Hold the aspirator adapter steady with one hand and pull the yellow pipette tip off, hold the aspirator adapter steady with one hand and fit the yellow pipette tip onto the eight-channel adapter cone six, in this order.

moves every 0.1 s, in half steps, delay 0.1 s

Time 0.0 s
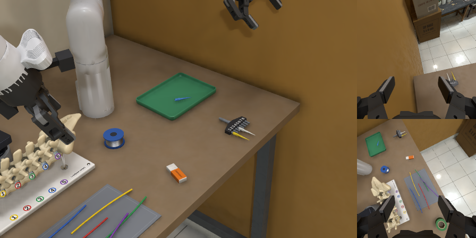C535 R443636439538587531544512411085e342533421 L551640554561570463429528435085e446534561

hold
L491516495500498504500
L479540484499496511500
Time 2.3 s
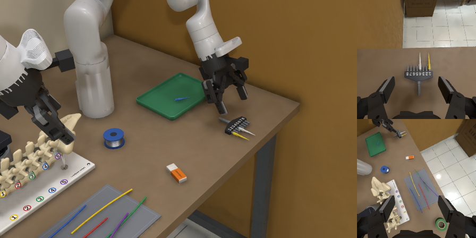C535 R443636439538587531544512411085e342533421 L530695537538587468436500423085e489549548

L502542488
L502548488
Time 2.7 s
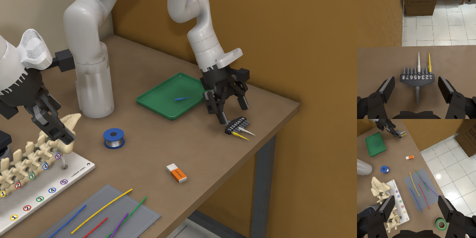C535 R443636439538587531544512411085e342533421 L531704534538587468436500423085e500559541

L504524497
L503512499
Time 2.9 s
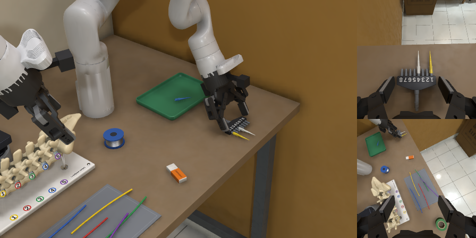C535 R443636439538587531544512411085e342533421 L532708534538587468436500423085e504562539

hold
hold
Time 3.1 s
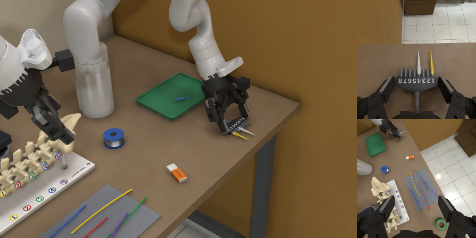C535 R443636439538587531544512411085e342533421 L532708534538587468436500423085e504562539

hold
L500498500500500500460
L500500500500500500460
L500500500500500500460
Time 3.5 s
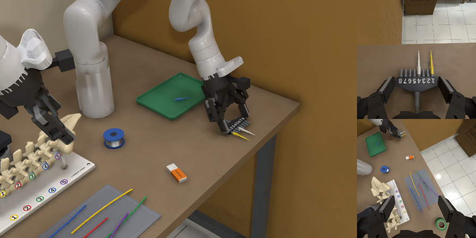C535 R443636439538587531544512411085e342533421 L532708534538587468436500423085e504562539

hold
L500500500500500500490
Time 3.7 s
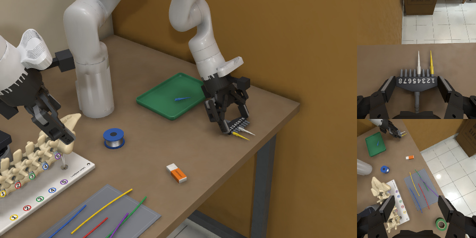C535 R443636439538587531544512411085e342533421 L532708534538587468436500423079e504562539

L501500498500500500490
L500500500500500500490
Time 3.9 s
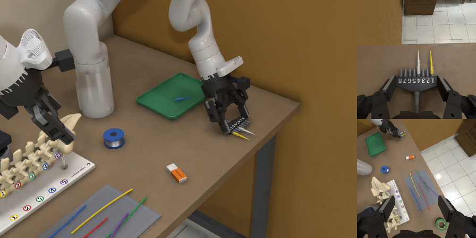C535 R443636439538587531544512411085e342533421 L532708534538587468436500423079e504562539

hold
L500500500
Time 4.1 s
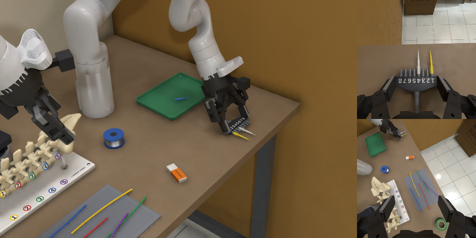C535 R443636439538587531544512411085e342533421 L532708534538587468436500423079e504562539

hold
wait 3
R504506500507504504460 L500472500e467468519
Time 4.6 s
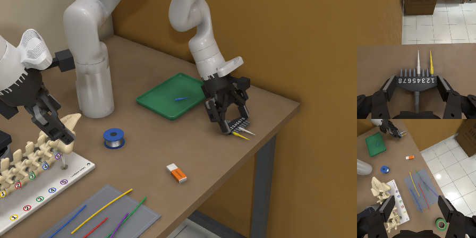C535 R443636439538587531544512411085e342533421 L532708534538587468436500423079e504562539

R510514503515506506460 L497444496500502500500e432438533
R512520502519508508460 L489432483498510499500
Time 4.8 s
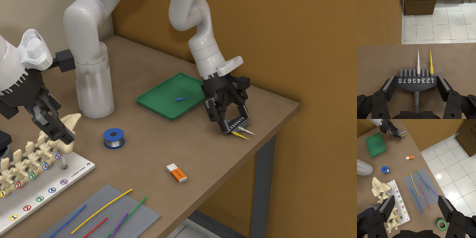C535 R444637439537587533542516411085e345533420 L532703534539586468436500423079e497556542

R512522502522510510460 L474434468494520499500e421440548
R516524500524512511460 L467448457489526499500e445460547
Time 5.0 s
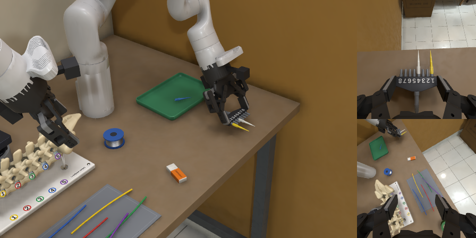C535 R446639440535585538538524411056e351534419 L530696531537586465432500427079e488549547

R517524502524512511478 L462468448489530499500e475482530
R517524502527512510500 L458482443488534498500
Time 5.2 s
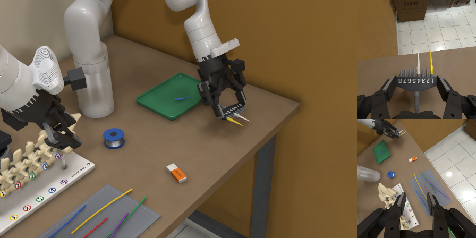C535 R448643440533583546531536412027e357534418 L525690524533584456422497437079e485546550

R517524502527512510500 L458486443488534498500
R518526501527512510500 L459490446487532500500
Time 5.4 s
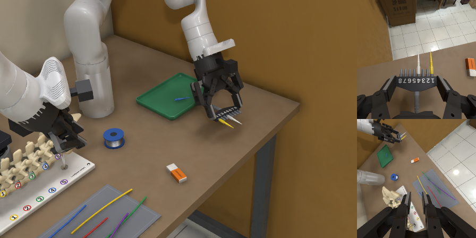C535 R449645440532580551527544414023e363535416 L521689519529582450416496445079e485546551

R517524502527512510500 L459492446488532498500e516508516
R517524502526512512500 L457490445488534498500
